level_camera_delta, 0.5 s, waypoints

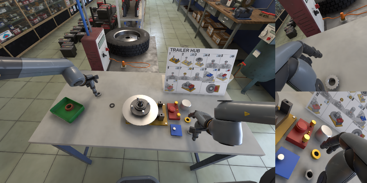R 279 545 244, -2 100 -1, 21 1 98, 96, tips 19 -12 122, 29 106 123, 6 107 124, -13 41 68. L -274 539 505, 16 99 4, 29 -1 -96, 71, tips 17 13 122, 29 -105 124, 6 -44 75, -13 -40 67. Head -2 49. Camera 1480, 0 75 66, 100 0 0

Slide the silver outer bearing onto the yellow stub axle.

R500499500t498500499i500500501m500500500r500500498 L500508502500500499485t500489502i499511501m500500501r500500500
